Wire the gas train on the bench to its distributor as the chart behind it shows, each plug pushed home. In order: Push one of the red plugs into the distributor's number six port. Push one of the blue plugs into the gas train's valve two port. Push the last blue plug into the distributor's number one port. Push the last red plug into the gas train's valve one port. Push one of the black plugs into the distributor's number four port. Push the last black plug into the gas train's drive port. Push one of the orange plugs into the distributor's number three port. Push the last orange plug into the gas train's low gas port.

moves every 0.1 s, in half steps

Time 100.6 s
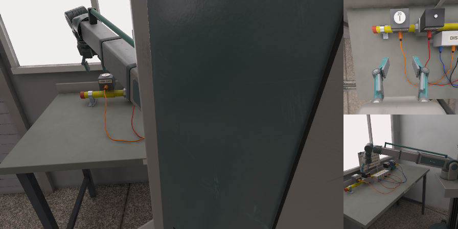C531 R418580484497591541600500508058e435534441

done
